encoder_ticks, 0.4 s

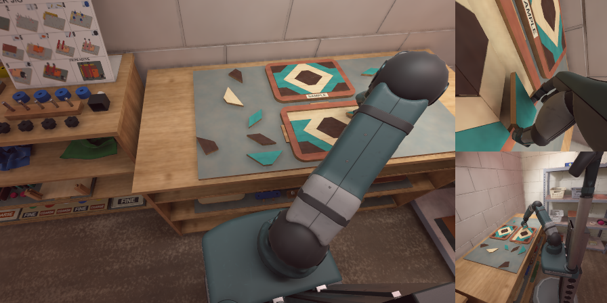R joints 51 44 87 11 -55, 471 -533 64, -24 -48 -84, 97 -15 -19, 34, tips 15 13 124, 16 79 125, 6 45 64. Torso joints 620. Base. Head -13 57. Camera 8 158 712, 53 -12 -84, -22 -98 0
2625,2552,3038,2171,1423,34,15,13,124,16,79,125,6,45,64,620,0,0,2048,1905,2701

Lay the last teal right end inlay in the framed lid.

2622,2565,3066,2104,1385,18,15,21,124,16,71,125,6,45,63,620,0,0,2048,1905,2700
